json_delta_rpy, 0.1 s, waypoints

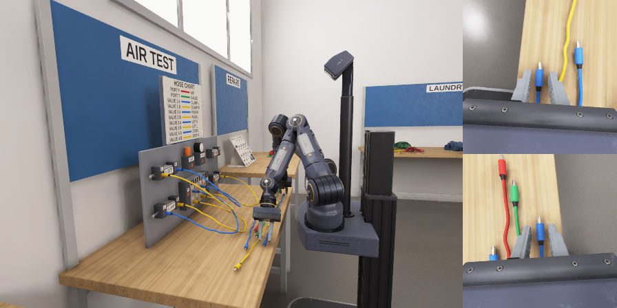R 291 -415 28, -1 -57 -82, -100 1 0, 26. L 287 275 28, -1 58 -82, 100 2 0, 26. Base. Camera 98 1299 511, 30 -95 -14, -96 -29 -3

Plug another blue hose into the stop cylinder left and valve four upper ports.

{"right": {"position": {"x": -0.9, "y": 0.1, "z": -10.8}, "rotation": {"roll": 0.2, "pitch": -0.1, "yaw": -0.2}}, "left": {"position": {"x": -0.2, "y": -1.1, "z": -10.4}, "rotation": {"roll": 0.0, "pitch": 0.1, "yaw": 0.2}}, "base": {"forward": 0.5, "left": -0.1, "turn_left": 0.0}}
